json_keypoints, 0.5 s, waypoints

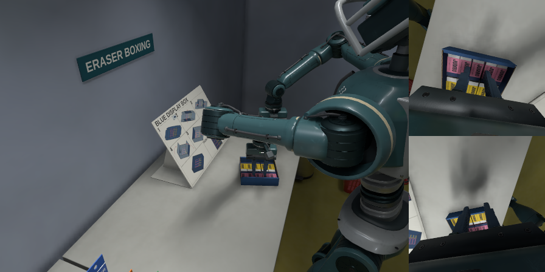R 440 -152 117, 0 0 -100, -76 -65 0, 32. L 381 6 40, 0 1 -100, 76 65 0, 32. Base. Camera -110 785 728, 62 -61 -50, -71 -70 -3
{"right": {"points": [440.8, -153.0, 236.6, 460.2, -135.4, 116.6, 420.4, -169.3, 116.6]}, "left": {"points": [380.9, 5.4, 160.2, 400.3, 22.7, 40.3, 360.8, -10.7, 40.2]}, "base": [0.0, 0.0, 0.000]}

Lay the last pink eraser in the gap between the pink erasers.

{"right": {"points": [440.2, -215.1, 298.9, 470.3, -188.5, 179.0, 409.5, -240.1, 178.8]}, "left": {"points": [370.0, 81.0, 248.9, 400.2, 107.6, 129.0, 339.4, 56.1, 128.8]}, "base": [0.0, -0.1, 0.000]}
